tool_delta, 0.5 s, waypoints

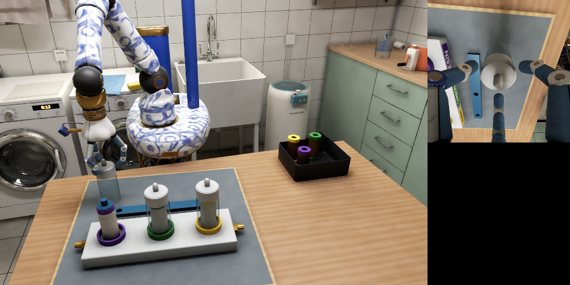R -333 500 818, -1 100 0, 31 0 95, 67, tips 0 -42 147, 36 21 146, -36 21 147. Base. Camera 1507, -1 47 88, 100 2 0

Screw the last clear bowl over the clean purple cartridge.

R500500520500500500503t500499500i502501500m499501500 B500500500
